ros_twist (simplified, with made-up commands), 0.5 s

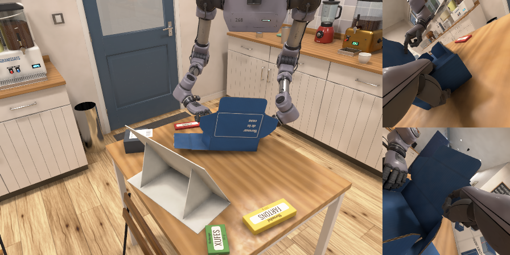R 349 -156 136, 33 34 -88, 46 75 47, 0, tips 33 78 94, 26 110 122, 5 40 64, -11 37 58, -27 36 55. L 222 58 20, 8 -27 -96, -27 92 -28, 3, tips 15 -45 120, 22 -63 124, 5 -62 124, -12 -62 121, -32 -64 109. Base. Camera 1445 124 810, -82 -27 -51, -29 96 -4

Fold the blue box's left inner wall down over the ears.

right_twist: {linear: {x: 0.022, y: 0.007, z: -0.004}, angular: {x: 0.00, y: 0.00, z: 0.00}}
right_gripper: {position: 0.000}
right_thumb: {thumb_x: 0.000, thumb_y: 0.000, thumb_z: 0.000}
right_index: {index_x: 0.000, index_y: 0.000, index_z: 0.000}
right_middle: {middle_x: 0.000, middle_y: 0.000, middle_z: 0.000}
right_ring: {ring_x: 0.000, ring_y: 0.000, ring_z: 0.000}
right_little: {little_x: 0.000, little_y: 0.000, little_z: 0.000}
left_twist: {linear: {x: 0.000, y: 0.000, z: 0.000}, angular: {x: 0.00, y: 0.00, z: 0.00}}
left_gripper: {position: 0.000}
left_thumb: {thumb_x: -0.002, thumb_y: 0.000, thumb_z: 0.002}
left_index: {index_x: -0.002, index_y: 0.001, index_z: 0.000}
left_middle: {middle_x: 0.000, middle_y: 0.000, middle_z: 0.000}
left_ring: {ring_x: 0.000, ring_y: 0.000, ring_z: 0.000}
left_little: {little_x: 0.000, little_y: -0.002, little_z: 0.000}
cmd_vel: {linear: {x: 0.000, y: 0.000}, angular: {z: 0.000}}
